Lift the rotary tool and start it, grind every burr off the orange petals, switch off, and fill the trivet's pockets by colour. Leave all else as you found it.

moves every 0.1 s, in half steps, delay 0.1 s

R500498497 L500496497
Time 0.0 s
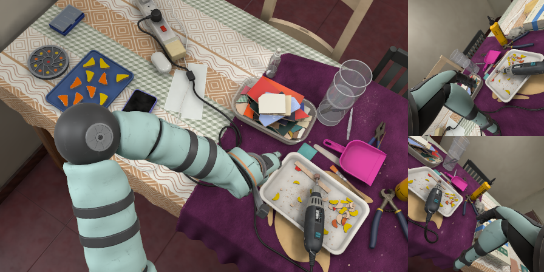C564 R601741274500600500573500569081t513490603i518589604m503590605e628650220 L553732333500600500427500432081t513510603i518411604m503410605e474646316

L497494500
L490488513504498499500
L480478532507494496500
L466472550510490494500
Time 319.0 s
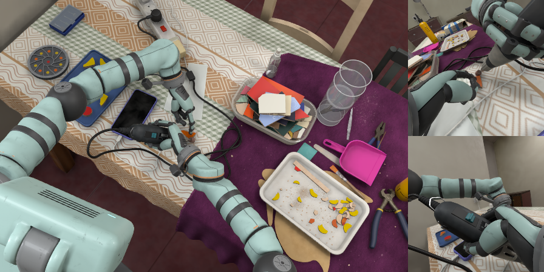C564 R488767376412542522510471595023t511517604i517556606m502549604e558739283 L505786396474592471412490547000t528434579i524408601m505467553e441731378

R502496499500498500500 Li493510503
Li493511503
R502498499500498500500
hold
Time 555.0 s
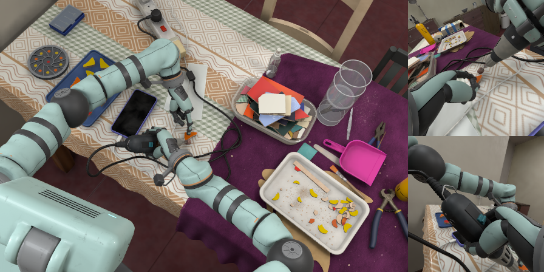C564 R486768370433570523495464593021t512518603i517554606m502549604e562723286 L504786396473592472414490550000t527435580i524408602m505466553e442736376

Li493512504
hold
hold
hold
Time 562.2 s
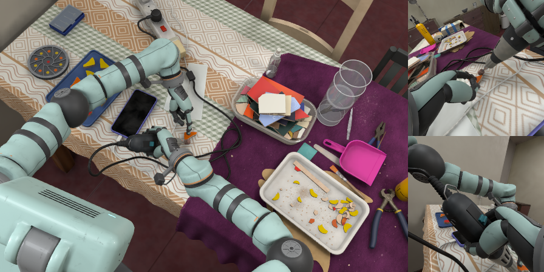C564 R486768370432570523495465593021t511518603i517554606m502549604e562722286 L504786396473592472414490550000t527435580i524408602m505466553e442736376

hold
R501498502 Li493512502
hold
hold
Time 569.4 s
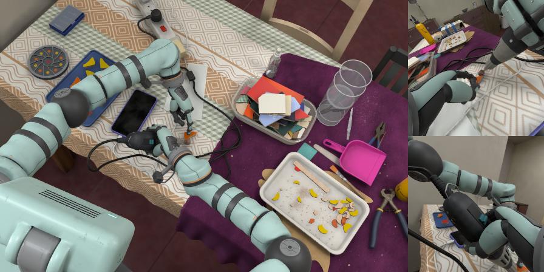C564 R486768372433570524497465593020t513518602i517554606m502549604e561723287 L504786396473592472414490550000t527435580i524408602m505466553e442736376

hold
R503496500 Li494516504
hold
hold
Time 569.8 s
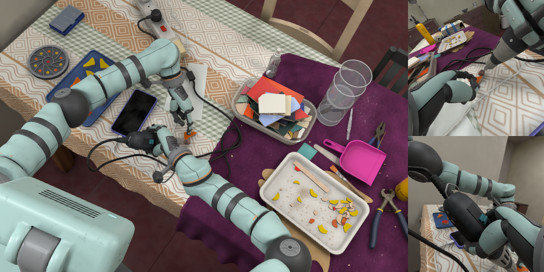C564 R486768372433570525497464593020t513518602i517554606m502549604e561723287 L504786396473592472414490550000t527435580i524409602m505466553e442736376

hold
Li493513504
hold
Li493512503
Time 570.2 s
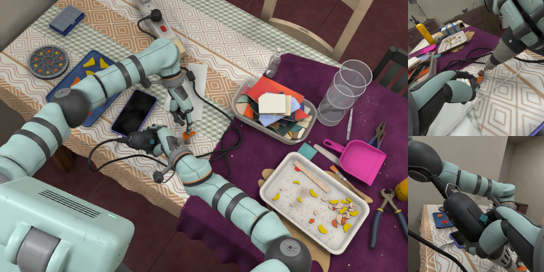C564 R486768372433570525497464593020t512518602i517554606m502549604e561723287 L504786396473592472414491550000t527435580i524410603m505466553e442736376

Li493513503
Li493512503
hold
hold
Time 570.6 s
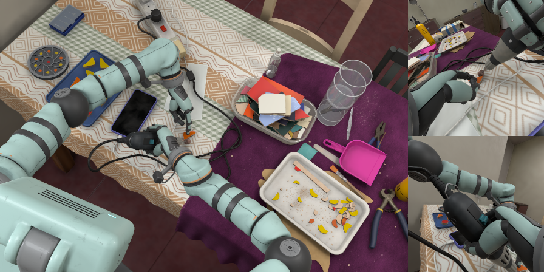C564 R486768372433570525497464593020t512518602i517554606m502549604e561723287 L504786396473592472414491550000t527435580i524410603m505466553e442735376

hold
Li493513503
hold
R501496502
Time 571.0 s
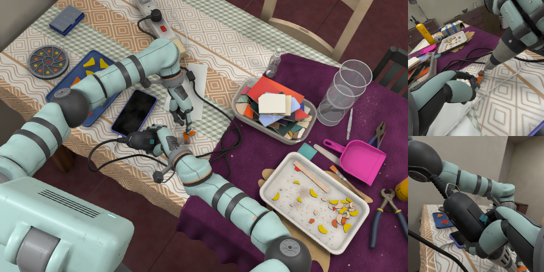C564 R486768372433570525497464593020t512518602i517554606m502549604e561723287 L504786396473592472414491550000t527435580i524410603m505466553e442735376

Li493512502
hold
Li493511502
Li493509502
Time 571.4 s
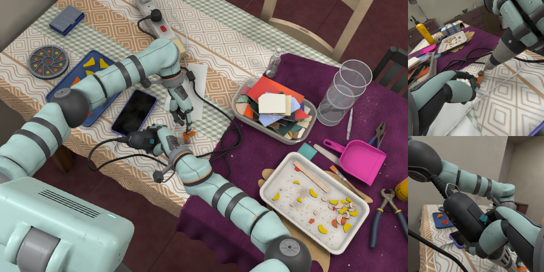C564 R486768372433570525497464593020t513518602i517554606m502549604e561723287 L504786396473592472414491550000t527435580i524410603m505466553e442736376

hold
hold
Li493509502
Li493509502
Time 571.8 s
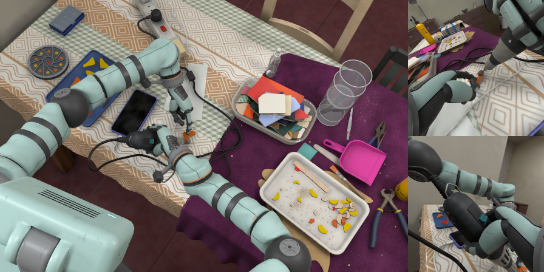C564 R486768372433570525497465593020t513518602i517554606m502549604e561723287 L504786396473592472414491550000t527435580i524409602m505466553e442736376

hold
hold
R502496499 Li493508503
R503496497500498500500
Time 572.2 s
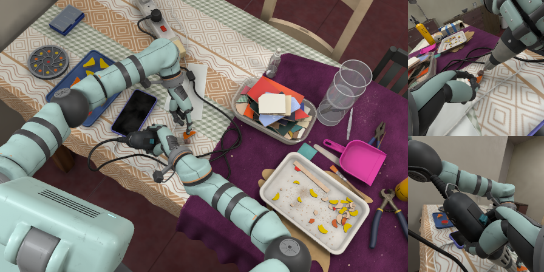C564 R486768372433570525497465593020t513518602i517554606m502549604e561723287 L504786396473592472414490550000t527435580i524409602m505466553e442736376

R503496497500496500500 Li493509503
Li493508502
R502496496500498500500
R502494496500496500500
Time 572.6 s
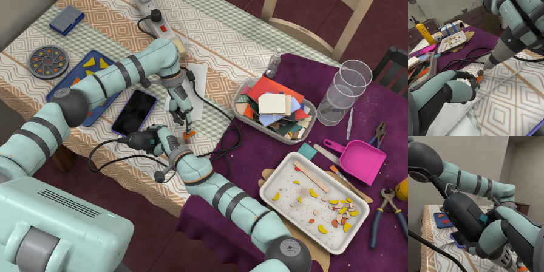C564 R486768372433570523495464593020t513518602i517554606m502549604e561723287 L504786396473592472414490550000t527435580i524408602m505466553e442736376

hold
R502496499499498498500
R502496496499496498500
hold
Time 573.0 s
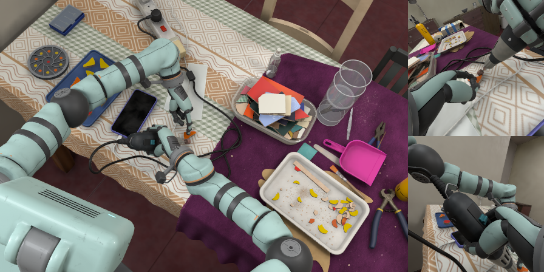C564 R486768371433570522494465593020t513518602i517554606m502549604e561722287 L504786396473592472414490550000t527435580i524408602m505466553e442736376

Li492509503
hold
Li492510503
hold
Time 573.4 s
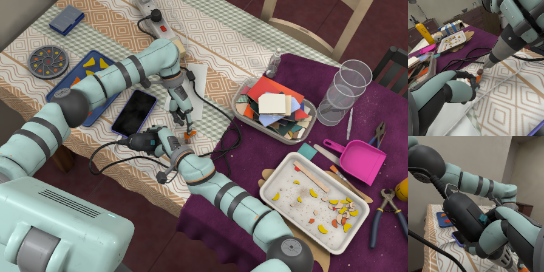C564 R486768371432571521492465593020t513518602i517554606m502549604e561721287 L504786396473592472414490550000t527435580i524406601m505466553e442736376

Li493511504
Li493512504
hold
hold
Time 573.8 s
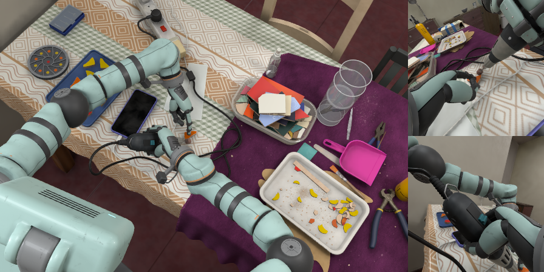C564 R486768371432571521492465593020t513518602i517554606m502549604e561721287 L504786396473592472414490550000t527435580i524406602m505466553e442736376

R501496502
Li493513503
hold
R502496499 Li493512503
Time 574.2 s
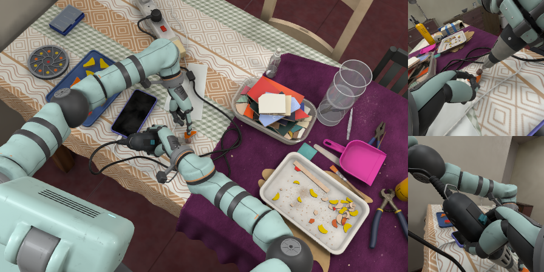C564 R486768371432571521492465593020t513518602i517554606m502549604e561721287 L504786396473592472414490550000t527435580i524406602m505466553e442736376

Li494513504
hold
hold
hold
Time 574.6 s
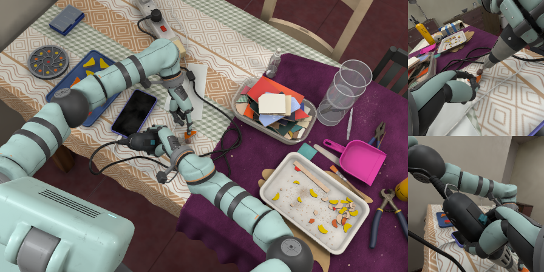C564 R486768371432571521492465593020t513518602i517554606m502549604e561721287 L504786396473592472414490550000t527435580i524407602m505466553e442736376

hold
Li494514503
hold
hold
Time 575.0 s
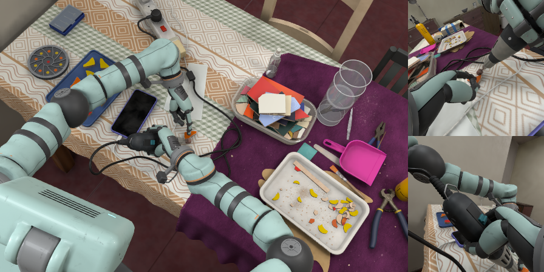C564 R486768371432571521492465593020t513518602i517554606m502549604e561721287 L504786396473592472414490550000t527435580i524407602m505466553e442736376

R501496502 Li494514504
Li494514504
hold
hold
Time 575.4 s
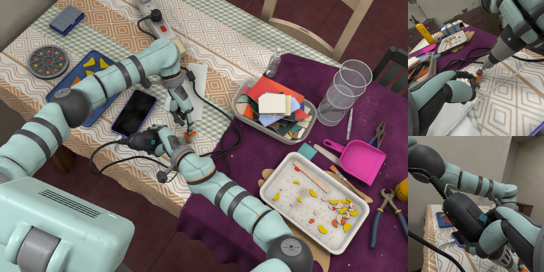C564 R487768371432571521492465593020t513518602i517554606m502549604e561721287 L504786396473592472414490550000t527435580i524407601m505466553e442736376

Li494515504
R502496499500498500500
R502498496
R502498496500498500500
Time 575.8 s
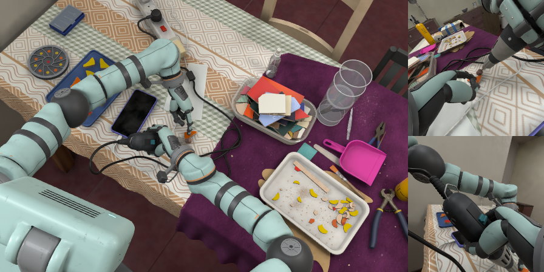C564 R487768371432570521492465593020t513518602i517554606m502549604e561721287 L504786396473592472414490550000t527435580i524407602m505466553e442736376

hold
R502496499500496500500 Li494515504
R503498497 Li494515504
hold
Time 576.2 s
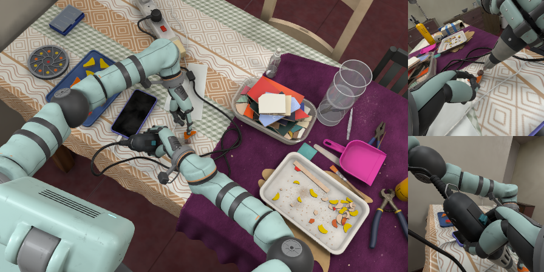C564 R487768370431570519490465593020t513518602i517554606m502548604e562722287 L504786396473592472414490550000t527435580i524408602m505466553e442736376

R502496496502498499500
R500496497500496500500
R502498499500496500500
R502498499
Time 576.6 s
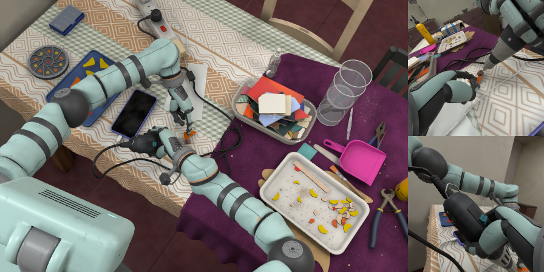C564 R487768370431570518488464593020t513518602i517554606m502548604e562722286 L504786396473592472414490550000t527435580i524409602m505466553e442736376

R503498497499498498500
Li493513503
hold
hold
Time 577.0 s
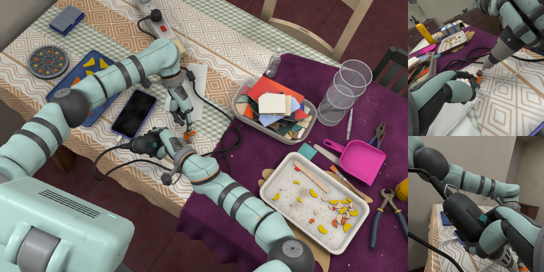C564 R487768370431571517487465593020t512519602i517554606m502548604e562721286 L504786396473592472414490550000t527435580i524409602m505466553e442736376

hold
Li493512503
hold
hold
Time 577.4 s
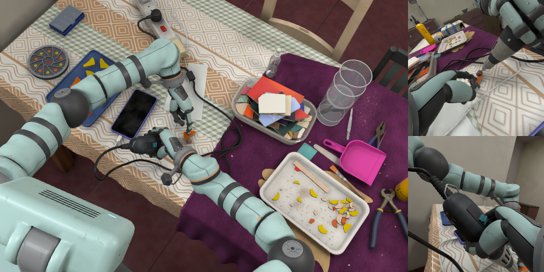C564 R487768370431571517487465593020t512519602i517554606m502548604e562721286 L504786396473592472414490550000t527435580i524409602m505466553e442736376

hold
Li493511503
hold
hold
